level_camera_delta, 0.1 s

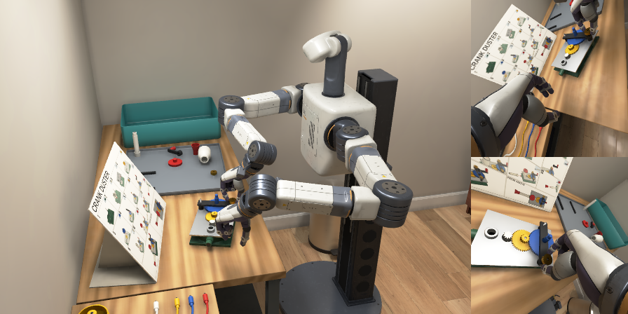R -31 841 1333, -1 100 0, -86 0 51, 13, tips 14 27 125, 15 66 126, 7 45 63, -10 43 56, -22 42 51. L -20 794 1058, 0 100 0, 78 0 -63, 40, tips 15 -20 124, 23 -75 125, 6 -75 125, -10 -41 65, -22 -39 59. Base. Camera 926, -1 45 89, 100 2 0

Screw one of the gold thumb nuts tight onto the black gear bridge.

R500500500500493500505t500497500i500504500m500500500r500500500l501500501 L500500500500500500501t500500500i500500500m500500500r500500500l500500499 B500500500
